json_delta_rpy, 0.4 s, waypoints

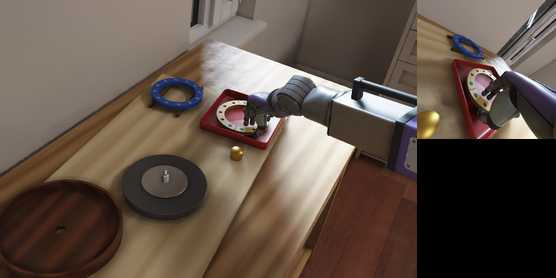R 608 -438 810, 7 -12 -99, 50 -86 14, 28, tips 15 27 122, 23 69 123, 6 70 123, -8 29 69, -17 30 60. Base. Camera 572 487 1484, 12 -77 -62, -97 -23 10

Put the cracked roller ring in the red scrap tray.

{"arm": {"position": {"x": 6.4, "y": -0.5, "z": 27.6}, "grip": 0.37, "thumb": {"thumb_x": 0.8, "thumb_y": -5.1, "thumb_z": 0.2}, "index": {"index_x": 0.0, "index_y": 0.9, "index_z": 0.0}, "middle": {"middle_x": 0.0, "middle_y": 0.9, "middle_z": 0.4}, "ring": {"ring_x": -0.7, "ring_y": 1.7, "ring_z": 7.6}, "little": {"little_x": 0.0, "little_y": 0.9, "little_z": 7.5}}}
